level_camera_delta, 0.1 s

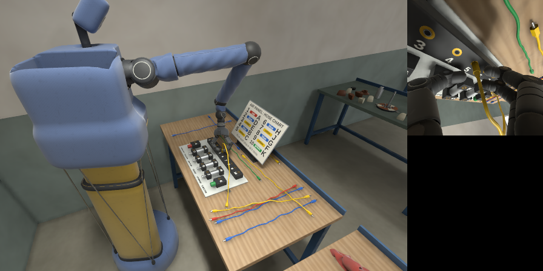R 110 931 1145, 1 86 -51, 91 -23 -36, 31, tips 0 -29 159, 15 26 160, -15 23 160. Base. Camera 1847, -1 57 82, 100 2 0

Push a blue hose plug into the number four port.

R500500499500500500499t500501500i500499500m500502500 B500500500
